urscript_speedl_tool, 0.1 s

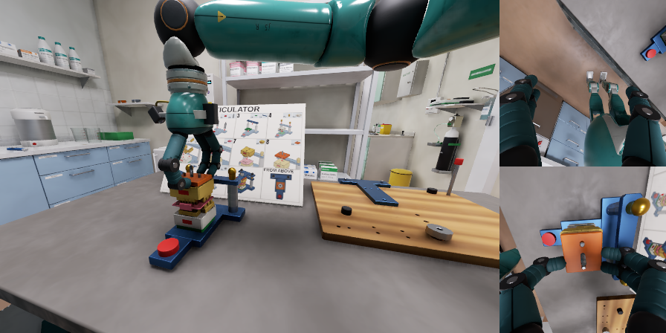R -96 102 287, 0 100 3, 28 -3 96, 45, tips 0 -31 130, 12 32 132, -12 32 132. L -326 -26 79, 0 100 0, 91 0 41, 126, tips 0 75 145, 12 -74 147, -12 -74 147. Base. Head -24 14. Camera 206, 0 25 97, 100 0 0

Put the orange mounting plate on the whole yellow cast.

speedl(in_tool([0.000, 0.000, -0.028, 0.00, 0.00, 0.00]), a=5) # right
rq_move(162) # right
set_thumb([0.000, -0.020, 0.008]) # right
set_index([0.000, 0.022, 0.020]) # right
set_middle([0.000, 0.021, 0.020]) # right
speedl(in_tool([0.000, 0.000, 0.000, 0.00, 0.00, 0.00]), a=5) # left
rq_move(0) # left
set_thumb([0.000, 0.000, 0.000]) # left
set_index([0.000, 0.000, 0.000]) # left
set_middle([0.000, 0.000, 0.000]) # left
set_base([0.000, 0.000, 0.00])
set_head([0.00, 0.00])
